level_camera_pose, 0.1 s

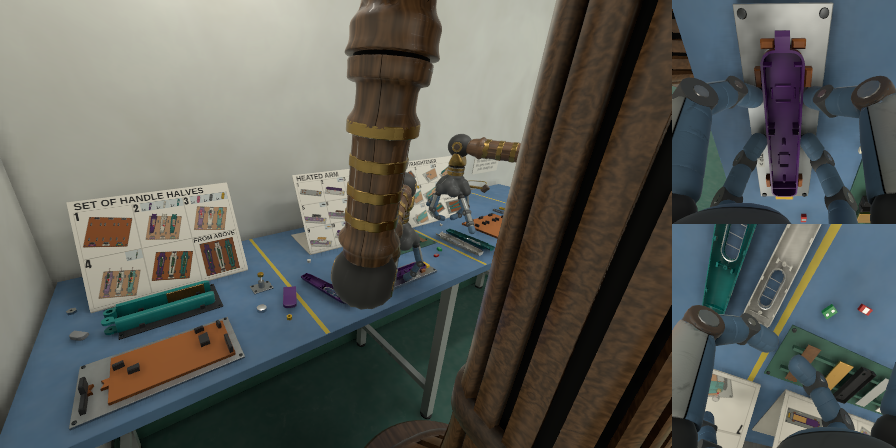R 441 437 1093, 0 100 0, -97 0 -24, 23, tips 0 -21 163, 146 0 157, 0 21 163, -146 0 157. L 188 511 818, 0 100 0, -97 0 23, 61, tips 0 40 178, 41 -1 178, 1 -41 178, -40 1 178. Base. Camera 1339, 1 39 92, 100 -2 0
R610609523500600500403500476023t500500500i500500500m500500500r500500500 L547628454500600500403500523061t500500500i500500500m500500500r500500500 B500500500

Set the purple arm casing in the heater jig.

L547627455500600500403500523062
